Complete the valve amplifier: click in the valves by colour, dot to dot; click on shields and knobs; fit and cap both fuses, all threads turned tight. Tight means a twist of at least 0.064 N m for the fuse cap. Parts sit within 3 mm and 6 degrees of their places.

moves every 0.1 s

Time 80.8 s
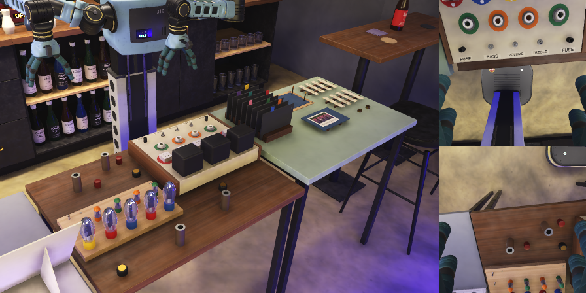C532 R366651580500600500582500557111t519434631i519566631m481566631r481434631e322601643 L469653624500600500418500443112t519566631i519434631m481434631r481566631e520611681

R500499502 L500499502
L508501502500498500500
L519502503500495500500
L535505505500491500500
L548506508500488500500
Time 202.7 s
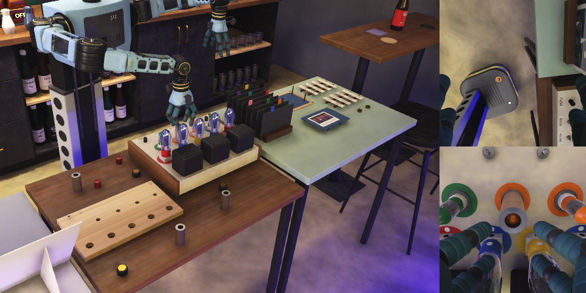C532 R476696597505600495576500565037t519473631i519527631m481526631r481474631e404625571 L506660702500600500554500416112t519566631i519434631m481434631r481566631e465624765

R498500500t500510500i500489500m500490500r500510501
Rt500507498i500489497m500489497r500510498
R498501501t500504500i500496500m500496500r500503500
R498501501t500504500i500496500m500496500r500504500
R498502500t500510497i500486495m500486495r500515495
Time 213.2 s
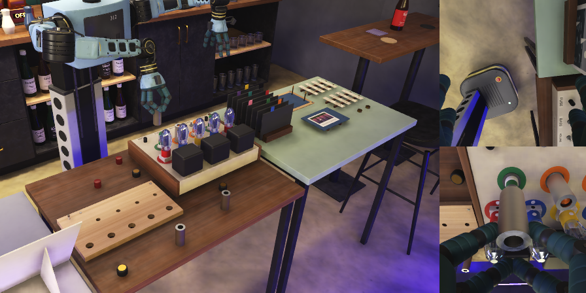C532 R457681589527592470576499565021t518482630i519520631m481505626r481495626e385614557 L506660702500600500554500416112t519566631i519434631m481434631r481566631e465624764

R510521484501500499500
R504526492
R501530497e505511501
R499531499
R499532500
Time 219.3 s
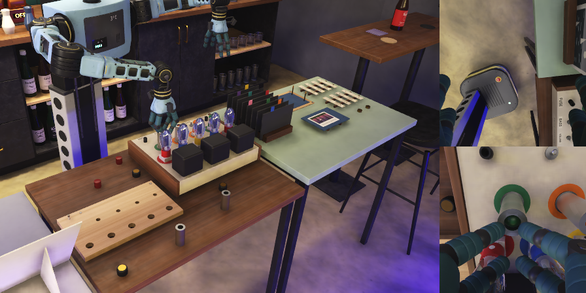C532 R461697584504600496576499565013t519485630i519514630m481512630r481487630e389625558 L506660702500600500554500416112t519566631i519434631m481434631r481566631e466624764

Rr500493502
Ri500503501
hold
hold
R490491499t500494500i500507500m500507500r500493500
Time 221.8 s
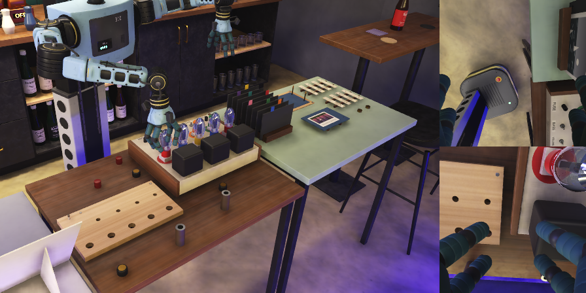C532 R468688545510599492569500573042t519471631i519529631m481529631r481471631e385622546 L512660701500600500558500418112t519566631i519434631m481434631r481566631e469624762

B546497525
B550497526
B551497527
B549497526
B545497524
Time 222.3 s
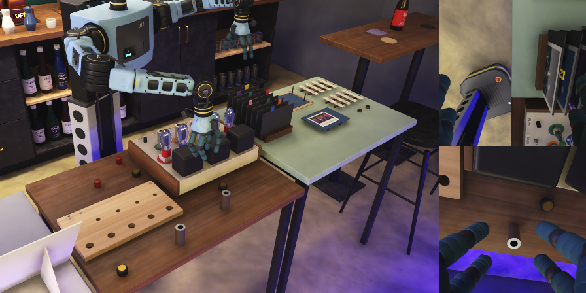C532 R503689539510599493561500579042t519471631i519529631m481529631r481471631e419622532 L531660698500600500565500424112t519566631i519434631m481434631r481566631e481624755

B538497521
B530498516
B520499511
B509500505
hold
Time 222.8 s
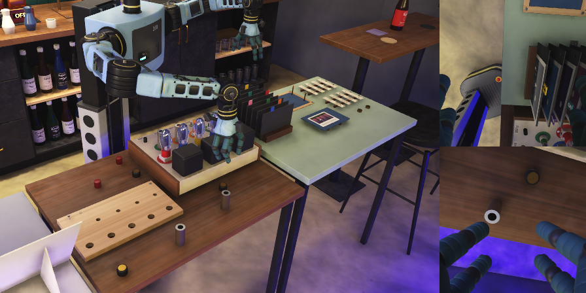C532 R518689537510599493557500582042t519471631i519529631m481529631r481471631e437622525 L539660698500600500569500427112t519566631i519434631m481434631r481566631e487624752

hold
hold
hold
hold
hold
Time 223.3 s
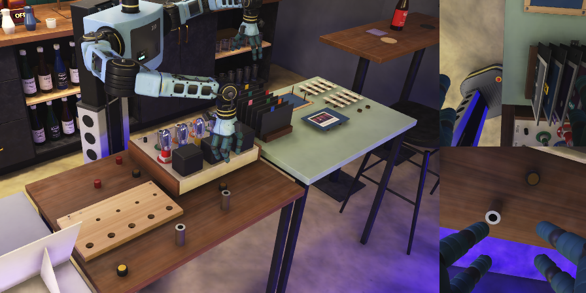C532 R518689537510599493557500582042t519471631i519529631m481529631r481471631e437622526 L539660698500600500569500427112t519566631i519434631m481434631r481566631e488624752

hold
hold
R498499497
R498502492
R497516486
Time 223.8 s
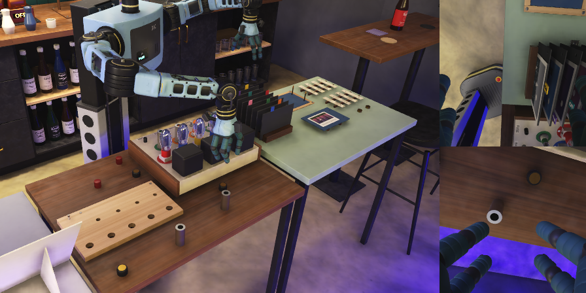C532 R517689536510599493557500582042t519471631i519529631m481529631r481471631e437622525 L539660698500600500569500427112t519566631i519434631m481434631r481566631e488624752

R495533482
R494548480499500499500
R494553481
R495547483499499499500
R496537487e504514503
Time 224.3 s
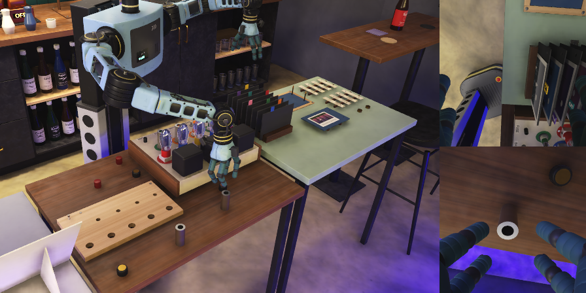C532 R516708528511599493557500582042t519471631i519529631m481529631r481471631e437630525 L539660698500600500569500427112t519566631i519434631m481434631r481566631e488624752

R497522492
hold
R498503499
hold
hold
hold
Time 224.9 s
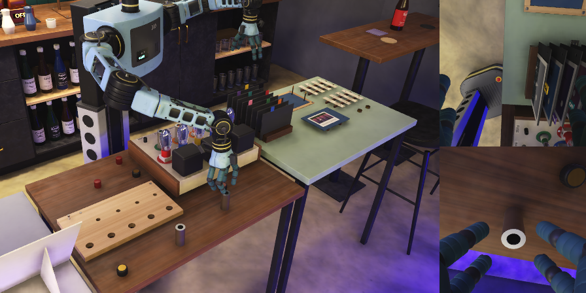C532 R516712527511599492557500582042t519471631i519529631m481529631r481471631e437632526 L539660698500600500569500427112t519566631i519434631m481434631r481566631e487624752

R505501496
R511504492
R514512489
R514518489
R510520492
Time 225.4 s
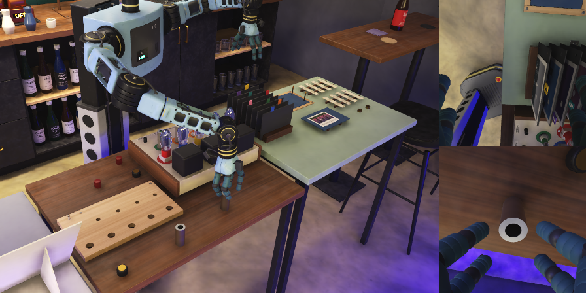C532 R521716523511599493557500582042t519471631i519529631m481529631r481471631e442635529 L539660698500600500569500427112t519566631i519434631m481434631r481566631e487624752

R505518496499500499500
R501512499
hold
hold
R499500500
hold
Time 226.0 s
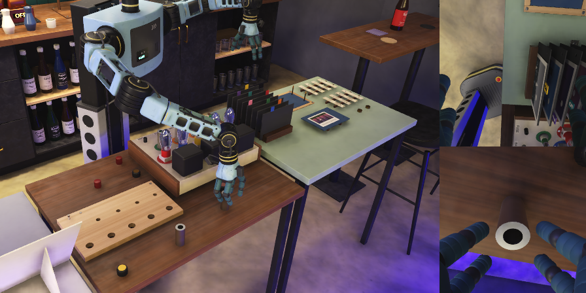C532 R522721523512599492557500582042t519471631i519529631m481529631r481471631e444638531 L539660698500600500569500427112t519566631i519434631m481434631r481566631e487624752

hold
R499500500t500512500i500488500m500488500r500512500
hold
R499501500t500512500i500488500m500487500r500512500
Rt500503500i500497500m500497500r500503500
Rt500510496i500483493m500486494r500514494
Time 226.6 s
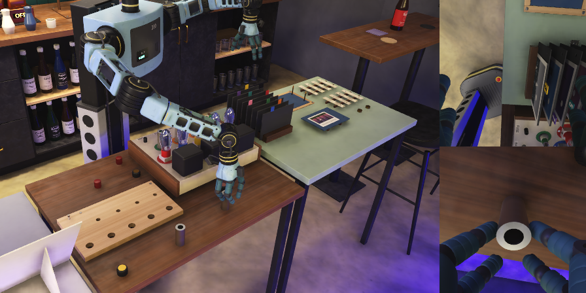C532 R522721523512599492557500582025t519480632i519522632m481517631r481482631e444638531 L539660698500600500569500427112t519566631i519434631m481434631r481566631e487624752

R499498501t500520490i500467483m500472484r500527485
R498487504t500527485i500459474m500464476r500535477
R498472509500501500500m500475482r500525483
R496453518501502500500t500528486i500457473m500475483r500525484e490476490
R495440526501502500500e489470490
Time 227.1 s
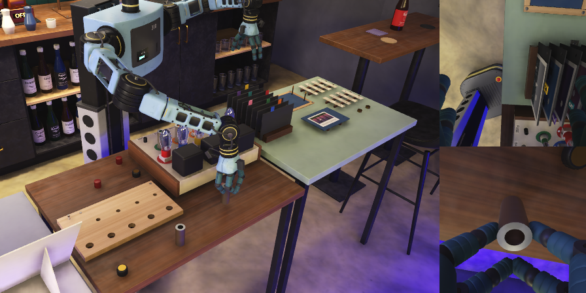C532 R522716525512599492557500582021t519482630i519520631m481505625r481495625e442634529 L539660698500600500569500427112t519566631i519434631m481434631r481566631e487624752

R494432534500503500500e491467492
R493430540500504500500e494466496
R492433546500505501500
R491438552501505501500
R491442557501505501500
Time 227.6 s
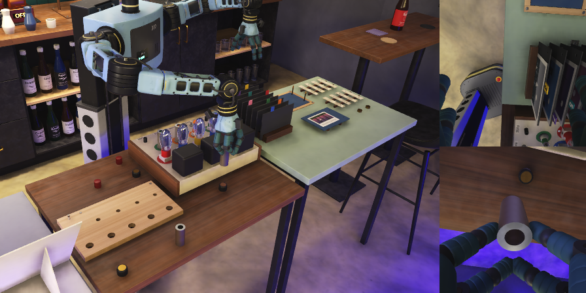C532 R518685543512599491562500578021t519482630i519520631m481505626r481495626e439620526 L539660698500600500569500427112t519566631i519434631m481434631r481566631e488624752

R491447562501505501500
R490454567500505501500e516476514
R489460571500505501500e520477518
R489468574501506500500e524479522
R489475577501506500500e527482526
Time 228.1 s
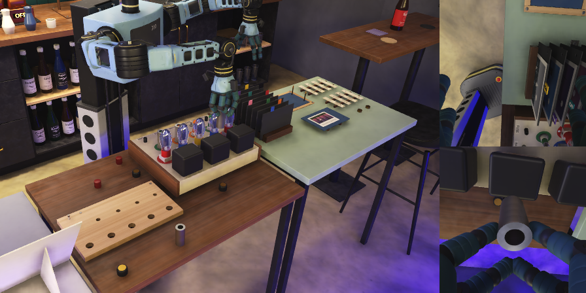C532 R514666571511599490568500573021t519482630i519520631m481505626r481495626e445611532 L539660698500600500569500427112t519566631i519434631m481434631r481566631e488624752

R488484579501505500500e531486531
R487493580501505501500e533489535
R488503580501505501500
R488513579501505500500
R489526575501505500500
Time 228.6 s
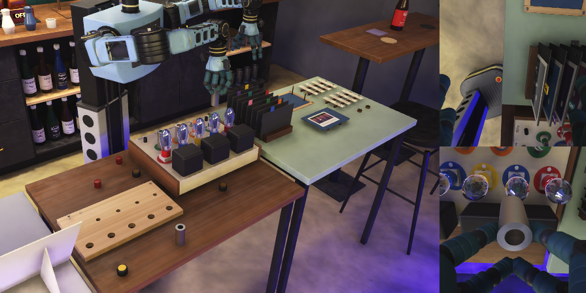C532 R508664604509599489573500568021t519482630i519520631m481505626r481495626e458606548 L539660698500600500569500427112t519566631i519434631m481434631r481566631e488624752

R489537568501504500500
R491541554501503500500
R493539538e518516529
R495527522e510510517
hold
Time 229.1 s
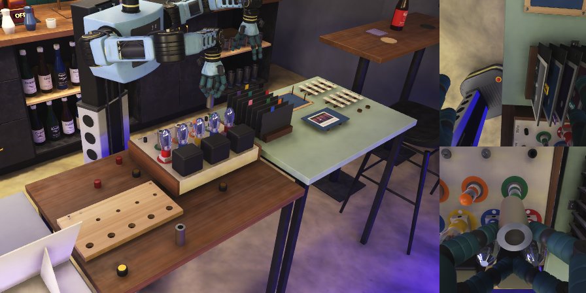C532 R505679625509599489576501565021t519482630i519520631m481505626r481495626e467612563 L539660698500600500569500427112t519566631i519434631m481434631r481566631e488624752

hold
hold
hold
hold
R502506494502500498500
R504512489503500497500t500527487i500457472r500525482
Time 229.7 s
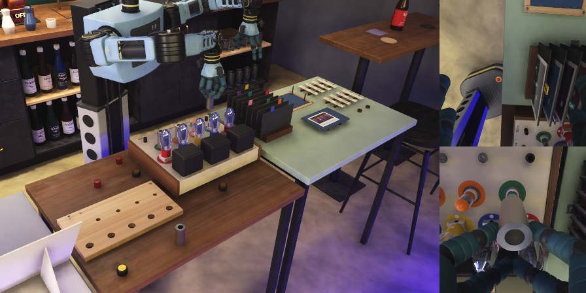C532 R505681626509599490576499565021t519482630i519520631m481505626r481495626e467612563 L539660698500600500569500427112t519566631i519434631m481434631r481566631e488624752

R504519489
R502523494501500498500
R500528498
R499530500
R498530500
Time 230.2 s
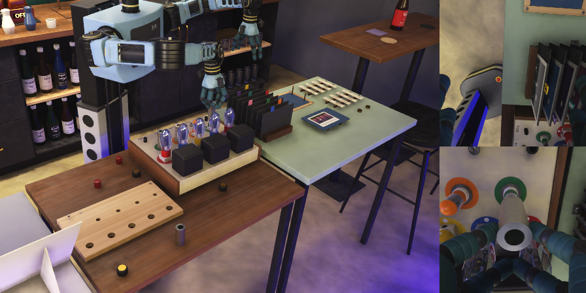C532 R506690623512599492576496565021t519482630i519520631m481505626r481495626e467618561 L539660698500600500569500427112t519566631i519434631m481434631r481566631e488624752

R498528500
R498524499
R499519499e502507504
R499514499
R499510500
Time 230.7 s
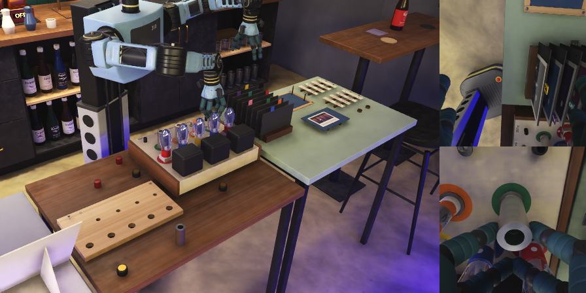C532 R506701623512599492576496565021t518482630i519520631m481505626r481495626e468622562 L539660698500600500569500427112t519566631i519434631m481434631r481566631e488624752

R498506500
R498503500
hold
hold
R499502500t500514495i500475489m500486492r500513492
Rt501500500i500499500m500501500r500501500
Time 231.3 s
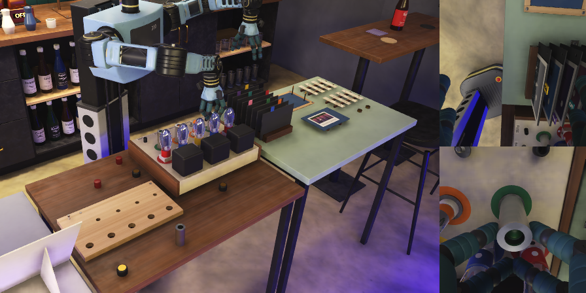C532 R506703623512599492576496565022t518482630i519520631m481505626r481495626e468623562 L539660698500600500569500427112t519566631i519434631m481434631r481566631e488624752

R499503500t500498500i500502500m500502500r500498500
R499502500t500496500i500504500m500504500r500496500
R499494500501500500500t500493500i500507500m500512502r500488502
R499485500501500502500t500491500m500515503r500485503
R500478499502500504500t500496501i500503500m500514504r500486504
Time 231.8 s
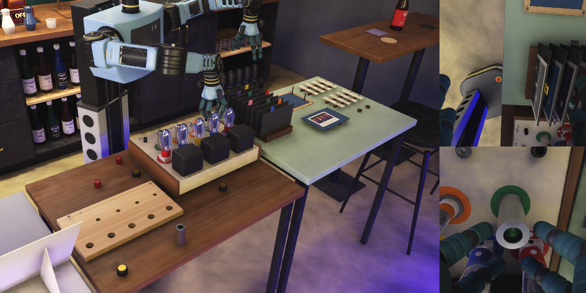C532 R506701623510599493576497565038t519473630i519528631m481518629r481483629e468623562 L539660698500600500569500427112t519566631i519434631m481434631r481566631e488624752

R500478499503500507500m500510503r500490503
R500484499i500499500r500493502
Rm500504501
hold
hold
hold
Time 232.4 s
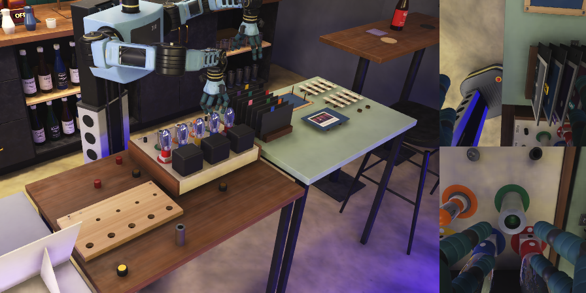C532 R506696623505600495576500565037t519473631i519527631m481526631r481474631e468621561 L539660698500600500569500427112t519566631i519434631m481434631r481566631e488624752

R499500500t500510500i500489500m500495500r500505500
R499501500
R499502500t500505500i500494500m500495500r500505500
R499502499t500503500i500496500m500495500r500505500
R499502499t500502500m500495500r500505500
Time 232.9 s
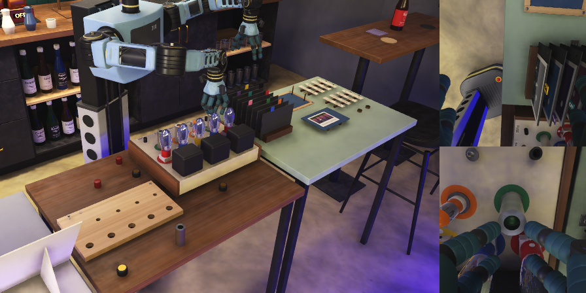C532 R507697623505600495576500565019t519482631i519518631m481520631r481480631e468622561 L539660698500600500569500427112t519566631i519434631m481434631r481566631e488624752

R499502499t500503499i500495498m500496499r500504499
Rt500511496i500482493m500483494r500516494
R499502500t500501500i500499500m500498500r500502500
Rt500498501i500504501
R498502500r500494503
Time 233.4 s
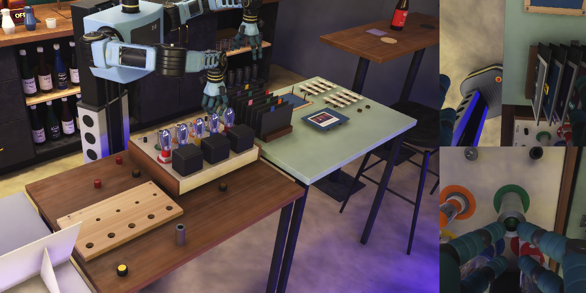C532 R507697623505600495576500565009t519486630i519511630m481513630r481487630e468622561 L539660698500600500569500427112t519566631i519434631m481434631r481566631e488624752

R498504500
R499506499t500498501i500502501
R499509499
R500511499t500498501m500501500
R500513499t500498501
